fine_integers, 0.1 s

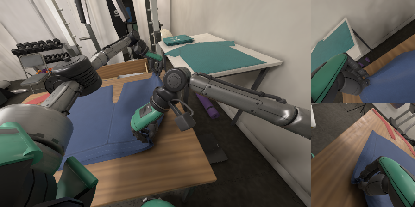R 306 198 879, 0 -1 -100, -64 77 -1, 0, tips 14 41 125, 21 55 125, 4 56 125, -13 49 121, -28 50 109. L 682 374 895, -1 -1 -100, -64 77 0, 0, tips 18 -37 124, 22 -52 126, 3 -49 126, -13 -47 122, -27 -49 109. Base. Head 31 31. Camera 179 47 1206, 59 45 -68, 51 -85 -12
30630,19758,87894,10576,-29510,159,0,1375,4060,12461,2069,5451,12498,429,5566,12548,-1256,4929,12148,-2776,5047,10939,68238,37417,89512,10566,-29480,92,0,1764,-3689,12397,2193,-5190,12616,281,-4854,12563,-1279,-4689,12189,-2725,-4861,10934,0,0,0,5496,5491

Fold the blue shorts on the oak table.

30496,20039,88843,10575,-29507,166,0,2086,8307,9872,1979,3318,11447,490,4188,11879,-1251,5000,12118,-2766,5040,10938,67631,38098,91073,10572,-29468,92,0,2167,-7863,9997,1792,-2517,11248,549,-3556,11826,-1276,-4755,12184,-2710,-4937,10933,27,-10,1,5476,5507
